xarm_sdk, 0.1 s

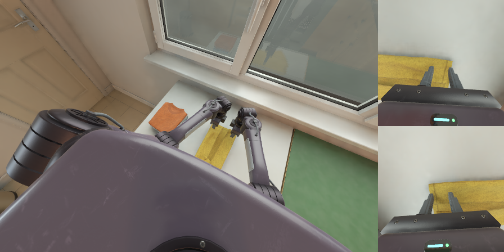R 537 -46 42, 0 0 -100, -100 0 0, 37. L 537 78 42, 0 0 -100, 100 -1 0, 37. Base. Camera 112 32 761, 40 23 -88, 49 -87 0
right.set_servo_cartesian([536.8, -46.1, 42.0, 179.8, -0.3, -90.2])
right.set_gripper_position(288)
left.set_servo_cartesian([536.9, 78.2, 41.7, -179.8, 0.1, 89.3])
left.set_gripper_position(284)
base.move(0.0, 0.0, 0.0)

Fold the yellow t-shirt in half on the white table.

right.set_servo_cartesian([539.4, -44.9, 42.5, 179.9, -0.2, -90.2])
left.set_servo_cartesian([537.2, 78.1, 42.0, -179.8, 0.2, 89.6])
base.move(0.1, 0.1, 0.0)
